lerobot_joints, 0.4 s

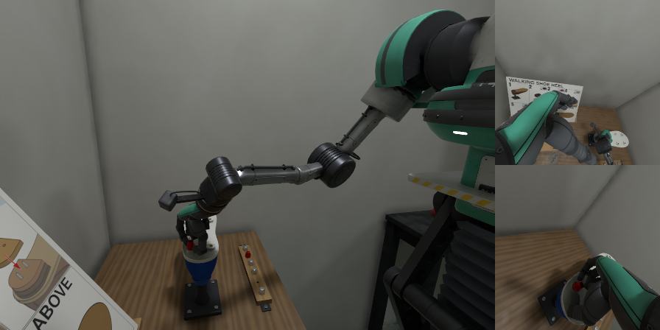R joints 25 16 -29 83 -11 -94 83, 520 -246 168, 0 1 -100, 48 -88 -1, 14, tips 17 26 107, 18 67 108, 7 44 73, -9 40 63, -21 39 57. L joints 71 18 -25 100 57 -105 85, 498 30 646, -4 -73 -68, -93 -22 29, 96, tips 15 12 123, 21 -106 124, 4 -106 125, -13 -107 122, -28 -104 102. Torso joints 429. Base. Camera 514 262 494, -23 -94 -24, -97 23 2
{"right_j1.pos": 25.0, "right_j2.pos": 16.5, "right_j3.pos": -28.5, "right_j4.pos": 82.6, "right_j5.pos": -10.9, "right_j6.pos": -93.8, "right_j7.pos": 82.8, "right_grip.pos": 15, "right_thumb_x.pos": 16.6, "right_thumb_y.pos": 26.4, "right_thumb_z.pos": 106.7, "right_index_x.pos": 18.4, "right_index_y.pos": 67.3, "right_index_z.pos": 108.2, "right_middle_x.pos": 6.6, "right_middle_y.pos": 43.7, "right_middle_z.pos": 73.0, "right_ring_x.pos": -9.5, "right_ring_y.pos": 39.5, "right_ring_z.pos": 63.5, "right_little_x.pos": -21.1, "right_little_y.pos": 38.7, "right_little_z.pos": 57.4, "left_j1.pos": 70.6, "left_j2.pos": 18.0, "left_j3.pos": -25.0, "left_j4.pos": 99.7, "left_j5.pos": 56.7, "left_j6.pos": -105.5, "left_j7.pos": 85.4, "left_grip.pos": 100, "left_thumb_x.pos": 15.0, "left_thumb_y.pos": 12.0, "left_thumb_z.pos": 123.1, "left_index_x.pos": 21.1, "left_index_y.pos": -105.6, "left_index_z.pos": 124.2, "left_middle_x.pos": 3.9, "left_middle_y.pos": -106.2, "left_middle_z.pos": 125.3, "left_ring_x.pos": -12.6, "left_ring_y.pos": -106.9, "left_ring_z.pos": 121.5, "left_little_x.pos": -28.1, "left_little_y.pos": -104.4, "left_little_z.pos": 102.2, "t1.pos": 428.7, "forward.pos": 0.0, "left.pos": 0.0, "turn_left.pos": 0.0}

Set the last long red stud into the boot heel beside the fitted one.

{"right_j1.pos": 25.3, "right_j2.pos": 16.8, "right_j3.pos": -28.8, "right_j4.pos": 83.1, "right_j5.pos": -10.5, "right_j6.pos": -94.4, "right_j7.pos": 82.8, "right_grip.pos": 16, "right_thumb_x.pos": 17.2, "right_thumb_y.pos": 25.3, "right_thumb_z.pos": 106.7, "right_index_x.pos": 17.2, "right_index_y.pos": 67.0, "right_index_z.pos": 108.2, "right_middle_x.pos": 6.6, "right_middle_y.pos": 43.7, "right_middle_z.pos": 74.6, "right_ring_x.pos": -10.4, "right_ring_y.pos": 39.8, "right_ring_z.pos": 66.3, "right_little_x.pos": -21.1, "right_little_y.pos": 38.6, "right_little_z.pos": 59.1, "left_j1.pos": 70.6, "left_j2.pos": 17.9, "left_j3.pos": -25.0, "left_j4.pos": 99.7, "left_j5.pos": 56.7, "left_j6.pos": -105.5, "left_j7.pos": 85.4, "left_grip.pos": 100, "left_thumb_x.pos": 15.0, "left_thumb_y.pos": 12.0, "left_thumb_z.pos": 123.1, "left_index_x.pos": 21.1, "left_index_y.pos": -105.6, "left_index_z.pos": 124.2, "left_middle_x.pos": 3.9, "left_middle_y.pos": -106.2, "left_middle_z.pos": 125.3, "left_ring_x.pos": -12.6, "left_ring_y.pos": -106.9, "left_ring_z.pos": 121.5, "left_little_x.pos": -28.1, "left_little_y.pos": -104.4, "left_little_z.pos": 102.2, "t1.pos": 428.5, "forward.pos": 0.0, "left.pos": 0.0, "turn_left.pos": 0.0}
